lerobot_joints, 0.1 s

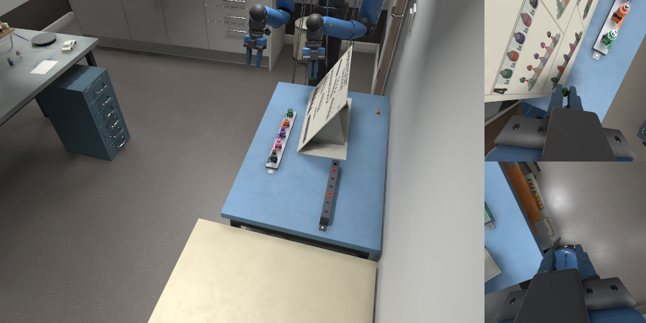R joints 11 -10 129 0 -105 0, 398 -280 188, 24 -5 -97, -20 -98 0, 40. L joints -44 0 113 -19 -101 52, 411 0 169, 36 10 -93, 25 -97 -1, 14. Torso joints 782. Base. Camera 1853 163 1067, -66 -24 -71, -30 95 -4
{"right_j1.pos": 11.3, "right_j2.pos": -9.9, "right_j3.pos": 129.0, "right_j4.pos": -0.2, "right_j5.pos": -104.8, "right_j6.pos": 0.2, "right_grip.pos": 43, "left_j1.pos": -43.5, "left_j2.pos": 0.5, "left_j3.pos": 113.0, "left_j4.pos": -19.1, "left_j5.pos": -101.1, "left_j6.pos": 52.1, "left_grip.pos": 14, "t1.pos": 781.7, "forward.pos": 0.0, "left.pos": 0.0, "turn_left.pos": 0.0}

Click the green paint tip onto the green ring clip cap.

{"right_j1.pos": 11.4, "right_j2.pos": -9.9, "right_j3.pos": 129.0, "right_j4.pos": -0.1, "right_j5.pos": -104.8, "right_j6.pos": 0.1, "right_grip.pos": 43, "left_j1.pos": -40.8, "left_j2.pos": 7.0, "left_j3.pos": 103.9, "left_j4.pos": -18.9, "left_j5.pos": -96.9, "left_j6.pos": 50.6, "left_grip.pos": 1, "t1.pos": 781.7, "forward.pos": 0.1, "left.pos": 0.0, "turn_left.pos": 0.0}
